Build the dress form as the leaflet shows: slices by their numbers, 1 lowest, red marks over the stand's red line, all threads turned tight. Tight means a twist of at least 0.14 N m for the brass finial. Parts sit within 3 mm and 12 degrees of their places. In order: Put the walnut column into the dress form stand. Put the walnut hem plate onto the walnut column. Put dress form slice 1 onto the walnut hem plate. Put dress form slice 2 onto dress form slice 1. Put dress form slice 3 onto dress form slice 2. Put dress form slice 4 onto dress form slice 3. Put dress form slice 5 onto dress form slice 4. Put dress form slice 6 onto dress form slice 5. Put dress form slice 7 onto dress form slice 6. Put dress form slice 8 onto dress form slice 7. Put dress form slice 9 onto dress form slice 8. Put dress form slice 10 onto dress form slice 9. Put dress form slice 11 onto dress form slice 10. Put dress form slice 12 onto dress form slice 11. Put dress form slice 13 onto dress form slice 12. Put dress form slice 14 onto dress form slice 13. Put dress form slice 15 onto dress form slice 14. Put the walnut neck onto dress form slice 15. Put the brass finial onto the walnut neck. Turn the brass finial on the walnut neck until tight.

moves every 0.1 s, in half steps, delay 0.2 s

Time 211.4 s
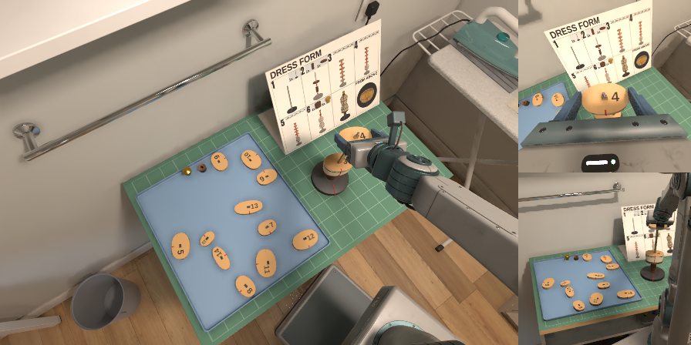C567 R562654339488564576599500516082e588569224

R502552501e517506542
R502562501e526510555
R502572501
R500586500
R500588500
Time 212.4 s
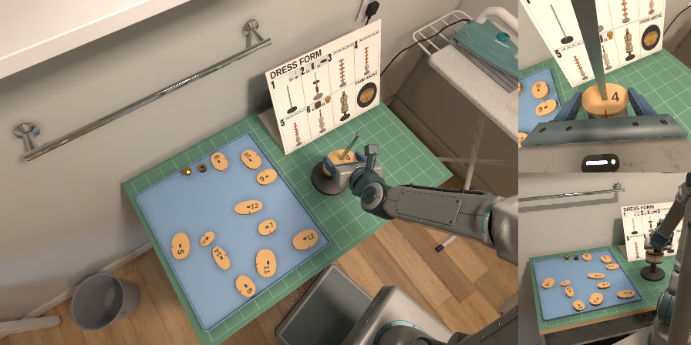C567 R562686339488564576599500515082e597577252

hold
hold
hold
R502500501500500500518
hold
R500500500
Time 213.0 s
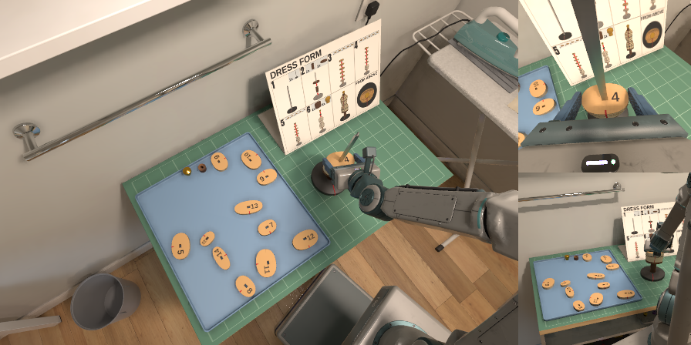C567 R562688339488564576599500516085e597578255

hold
hold
hold
R502488487
R503474472
R496460453
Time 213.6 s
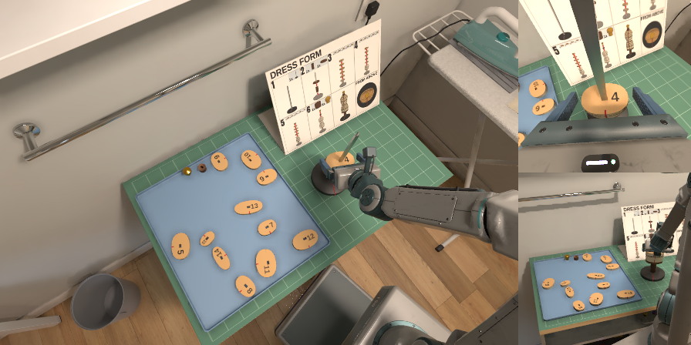C567 R562688339488564576599500516100e598578255

R483456445498500499500
R457470443496500500500
R429488445494500499500
R411502449494502499500
R406506451494502499500
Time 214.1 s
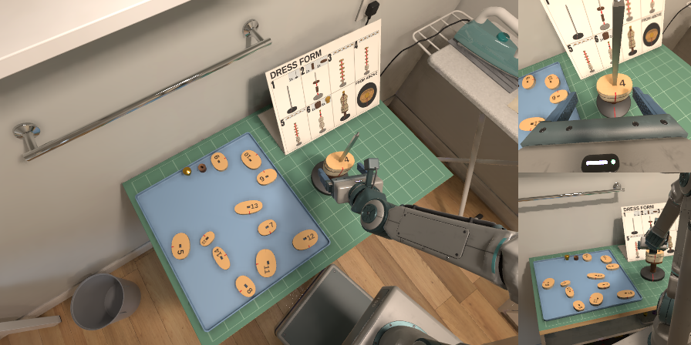C567 R556679326488565575599500515100e592571238

R401510453494500499500
R396514453494500499500
R392518453494500499500e464518545
R390518452494500499500e461524552
R391520455494502499500
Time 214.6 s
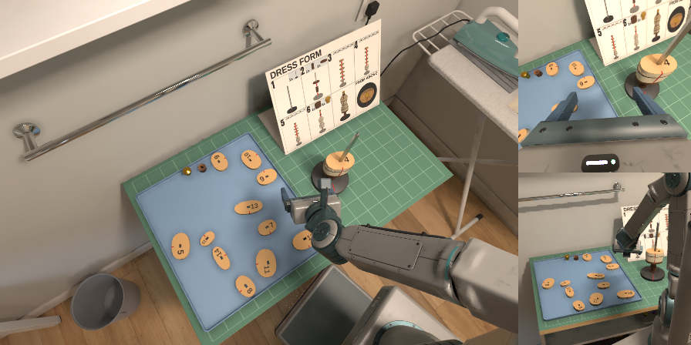C567 R529681313489569571599500515100e582572239

R389520454494502499500
R388522455496500500500
R390524456496500500500
R392526457496500500500
R389528458494500499500e424554536
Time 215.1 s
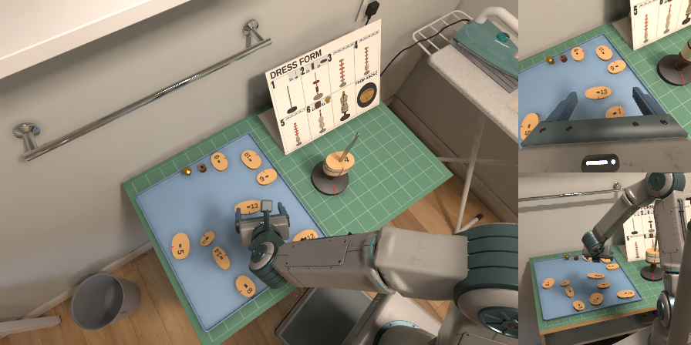C567 R500687301491573568599500514100e568580253

R391528459494500499500e422558531
R393530460496500500500e419560520
R393532460496500500500e417562510
R394534461496500500500e418566504
R405536466495500502500
